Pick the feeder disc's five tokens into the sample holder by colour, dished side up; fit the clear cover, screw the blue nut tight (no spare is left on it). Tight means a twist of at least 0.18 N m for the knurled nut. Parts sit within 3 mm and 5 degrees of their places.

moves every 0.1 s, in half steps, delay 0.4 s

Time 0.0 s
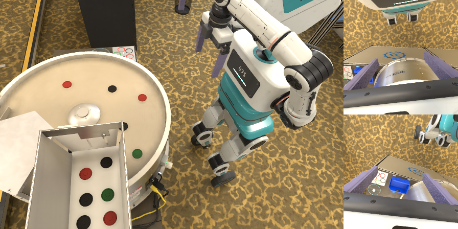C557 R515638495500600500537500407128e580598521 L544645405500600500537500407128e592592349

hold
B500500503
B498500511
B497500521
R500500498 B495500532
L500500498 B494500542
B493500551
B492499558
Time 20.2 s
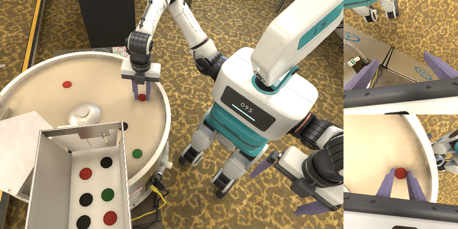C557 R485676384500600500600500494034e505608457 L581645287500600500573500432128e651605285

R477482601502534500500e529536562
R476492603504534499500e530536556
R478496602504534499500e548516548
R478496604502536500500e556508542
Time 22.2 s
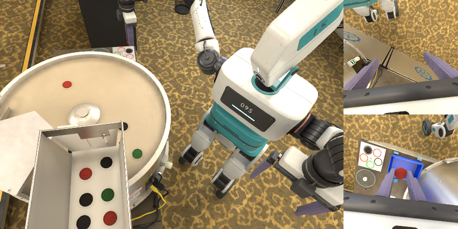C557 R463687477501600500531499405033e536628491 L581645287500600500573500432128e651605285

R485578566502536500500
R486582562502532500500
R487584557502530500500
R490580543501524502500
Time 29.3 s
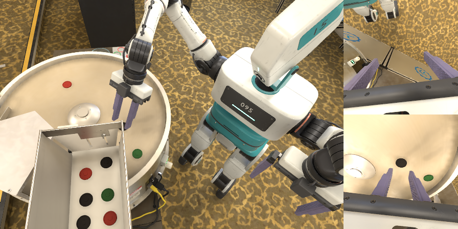C557 R469668349475590464582500443045e501605446 L581645287500600500573500432128e651605285

R500510500
hold
hold
R500500500500500500484
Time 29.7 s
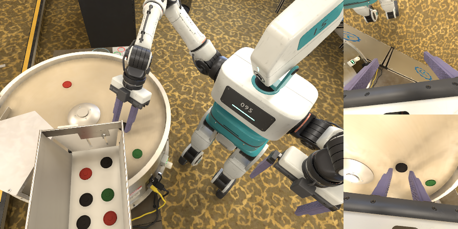C557 R468674349475590464582500443045e500606446 L581645287500600500573500432128e651605285

hold
hold
hold
hold
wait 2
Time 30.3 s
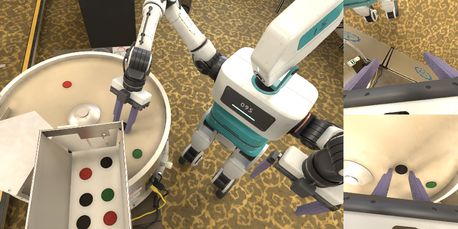C557 R468675349475590464582500443045e500607446 L581645287500600500573500432128e651605285

R500500500500500500495
R499486506
R498462518500504500500
R494450544500512500500
R487456575500524500500
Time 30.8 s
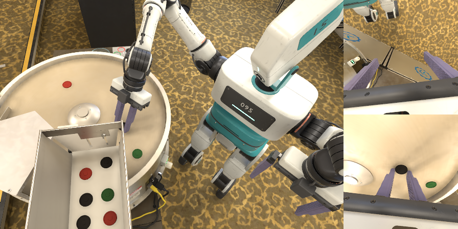C557 R468675349475590464582500443033e500607446 L581645287500600500573500432128e651605285

R483470599500532500500
R481484607502536499500
R483494609502538499500
R483498611502538500500
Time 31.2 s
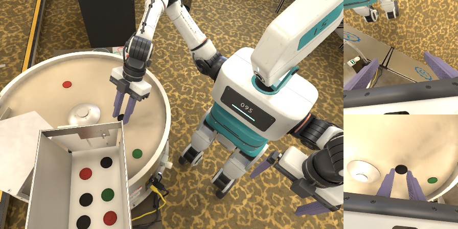C557 R467667355473590465578500438033e502607450 L581645287500600500573500432128e651605285

R480498612504538501500e534530557
R480498612504538499500e538526550
R483500611502538499500e539526546
R483500611502540500500
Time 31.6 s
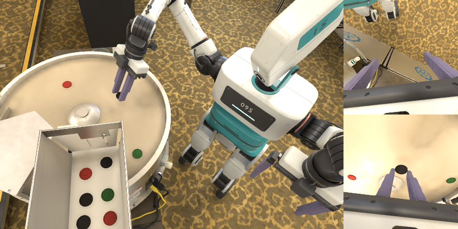C557 R463664378465590473559499419033e507613466 L581645287500600500573500432128e651605285

R482498613504540501500
R484498613502538499500
R484498613502538499500
R482498615502538500500
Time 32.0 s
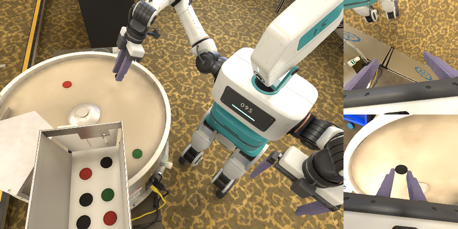C557 R459664402459590483535498406033e514621479 L581645287500600500573500432128e651605285

R482498613502538500500
R484498613502538500500
R484506611502538499500
R485520609502538499500e528508511
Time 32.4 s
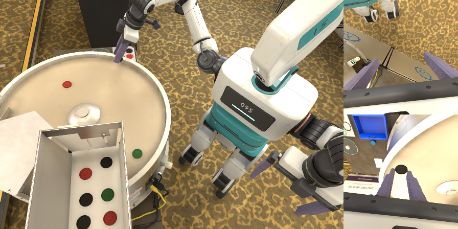C557 R455663426457590496507499400033e525625486 L581645287500600500573500432128e651605285

R486538604502538500500e517522514
R489554594502538500500e515522514
R488566586502538500500
R490574580502538500500
